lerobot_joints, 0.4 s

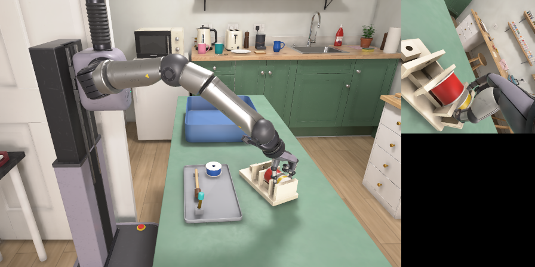R joints 108 21 -4 54 41 -29 -79, 652 -313 77, 3 -9 -100, 92 39 -1, 31, tips 11 9 104, 13 68 105, 5 38 53, -8 36 47. Torso joints 781. Base. Camera 385 -1049 583, 1 90 -43, 100 -2 -1
{"j1.pos": 108.1, "j2.pos": 21.0, "j3.pos": -3.9, "j4.pos": 53.8, "j5.pos": 41.0, "j6.pos": -29.1, "j7.pos": -78.8, "grip.pos": 39, "thumb_x.pos": 11.1, "thumb_y.pos": 8.8, "thumb_z.pos": 104.1, "index_x.pos": 12.6, "index_y.pos": 67.8, "index_z.pos": 105.0, "middle_x.pos": 5.3, "middle_y.pos": 37.7, "middle_z.pos": 52.6, "ring_x.pos": -8.2, "ring_y.pos": 35.9, "ring_z.pos": 46.8, "t1.pos": 780.6, "forward.pos": 0.0, "left.pos": 0.0, "turn_left.pos": 0.0}

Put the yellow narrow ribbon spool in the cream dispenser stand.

{"j1.pos": 107.6, "j2.pos": 21.1, "j3.pos": -3.6, "j4.pos": 54.0, "j5.pos": 41.0, "j6.pos": -28.5, "j7.pos": -79.2, "grip.pos": 63, "thumb_x.pos": 13.0, "thumb_y.pos": -4.3, "thumb_z.pos": 104.2, "index_x.pos": 13.2, "index_y.pos": 82.5, "index_z.pos": 105.0, "middle_x.pos": 5.3, "middle_y.pos": 38.1, "middle_z.pos": 58.3, "ring_x.pos": -8.2, "ring_y.pos": 33.8, "ring_z.pos": 53.0, "t1.pos": 780.5, "forward.pos": -0.1, "left.pos": 0.0, "turn_left.pos": 0.0}
